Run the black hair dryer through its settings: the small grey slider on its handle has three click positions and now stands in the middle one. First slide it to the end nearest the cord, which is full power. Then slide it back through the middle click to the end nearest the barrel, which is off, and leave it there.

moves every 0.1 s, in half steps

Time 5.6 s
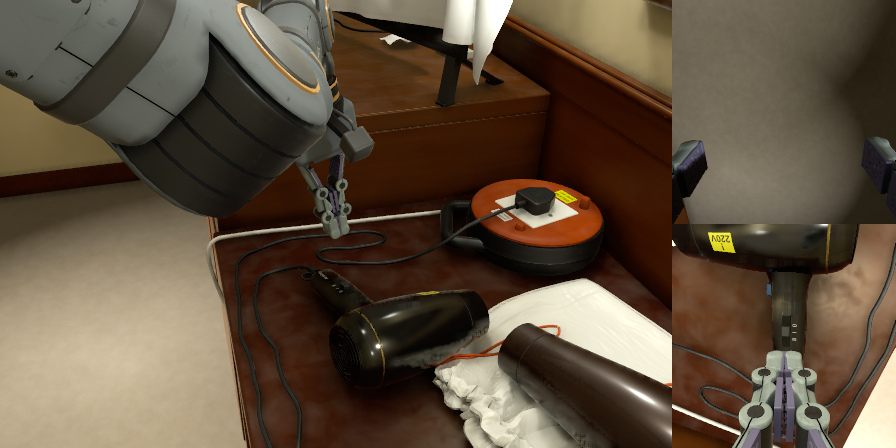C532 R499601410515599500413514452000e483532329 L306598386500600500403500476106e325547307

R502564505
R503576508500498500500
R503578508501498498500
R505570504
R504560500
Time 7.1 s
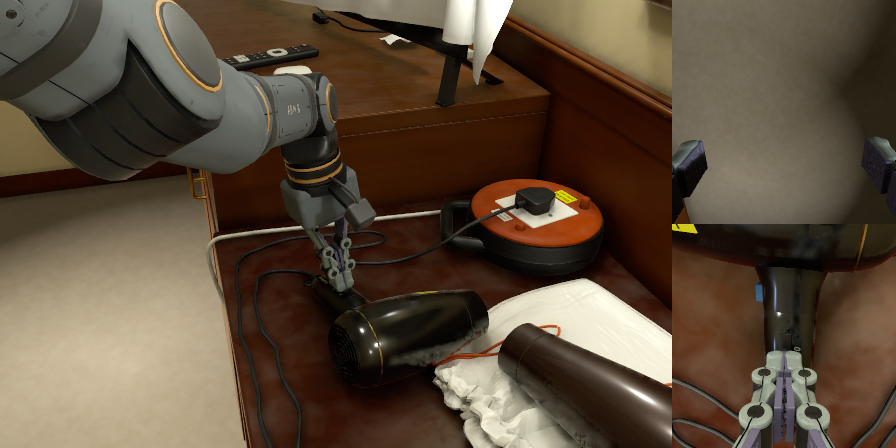C532 R500622413517599501414515451000e470533342 L305598385500600500403500477106e325547307

R495534507
R499532502
hold
R503530493
hold
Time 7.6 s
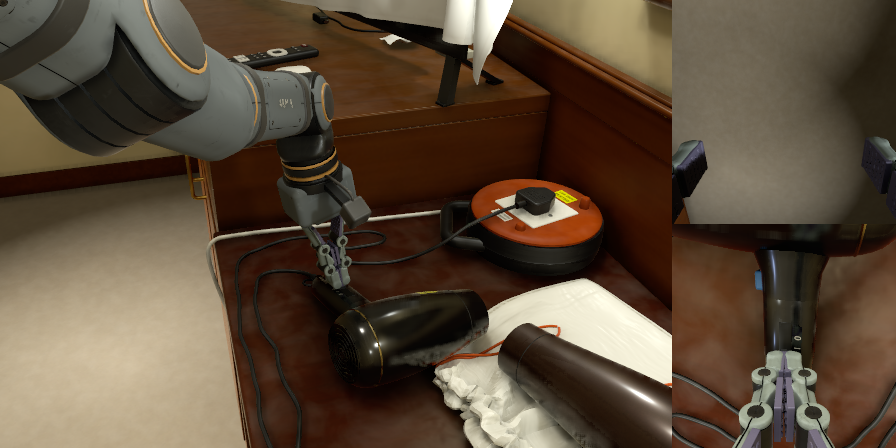C532 R499622415517599501414515451000e467531346 L305598385500600500403500476106e325547307

hold
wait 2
R505528489
R506528487
R507528484
R508526482
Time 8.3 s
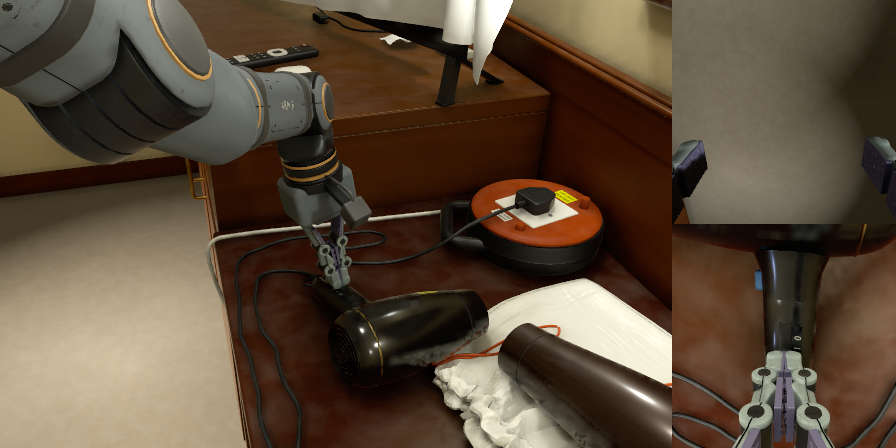C532 R499622415517599501414515451000e468532344 L305598386500600500403500476106e325547308

R511526481
R511526479
R512526477
R513526475
R514528473497500501500
